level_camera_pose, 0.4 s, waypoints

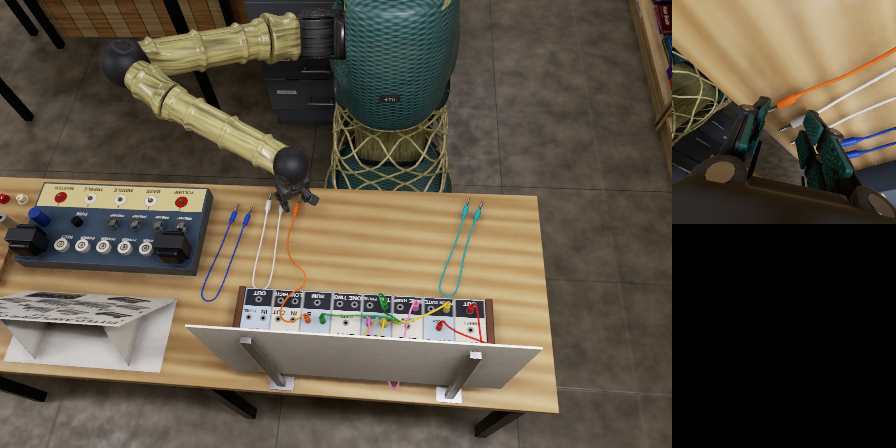R -209 1255 744, -13 97 20, -85 -1 -52, 46. Base. Camera 2160, -6 88 46, 100 7 0
R448814436487597520415499448046 B500500500

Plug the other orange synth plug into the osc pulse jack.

R449814436499599510400500492061
